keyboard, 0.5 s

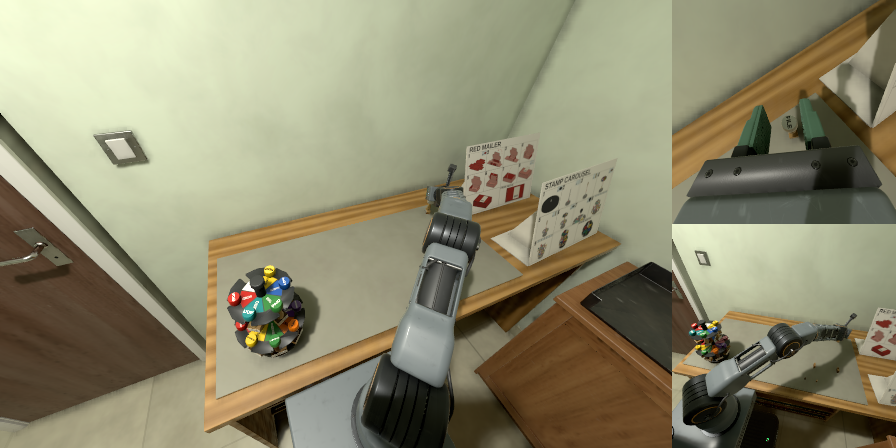R 409 537 803, 11 46 88, 99 0 -13, 38. Base. Camera 663, 0 66 75, 100 0 0

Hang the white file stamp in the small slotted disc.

> d1 f9 w5 q2
